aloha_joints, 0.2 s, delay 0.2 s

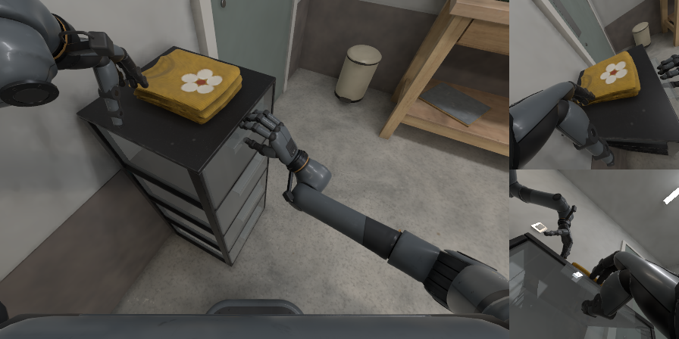R joints 20 33 -53 88 21 51 17, 545 19 849, 47 88 -5, 2 5 100, 44, tips 17 17 123, 26 77 125, 6 77 124, -15 78 121. L joints 46 106 -31 143 79 -67 64, 481 239 1003, -1 -1 -100, -100 -1 1, 96, tips 17 13 122, 29 -106 123, 6 -107 125, -18 -107 121. Torso joints 542. Base. Head 0 55. Camera 122 0 1286, 57 0 -82, 0 -100 0
[0.811, 1.843, -0.540, 2.503, 1.383, -1.166, 1.124, 1.00, 0.017, 0.013, 0.122, 0.029, -0.106, 0.123, 0.006, -0.107, 0.125, -0.018, -0.107, 0.121, 0.344, 0.576, -0.929, 1.531, 0.370, 0.894, 0.304, 0.46, 0.017, 0.017, 0.123, 0.026, 0.077, 0.125, 0.006, 0.077, 0.124, -0.015, 0.078, 0.121, 0.542, 0.000, 0.000, 0.000, 0.001, 0.959]

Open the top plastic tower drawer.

[0.811, 1.843, -0.540, 2.503, 1.383, -1.166, 1.124, 1.00, 0.017, 0.013, 0.122, 0.029, -0.106, 0.123, 0.006, -0.107, 0.125, -0.018, -0.107, 0.121, 0.347, 0.574, -0.929, 1.527, 0.370, 0.892, 0.303, 0.36, 0.017, 0.022, 0.123, 0.026, 0.072, 0.125, 0.006, 0.072, 0.124, -0.015, 0.073, 0.121, 0.542, 0.000, 0.000, 0.001, 0.003, 0.959]
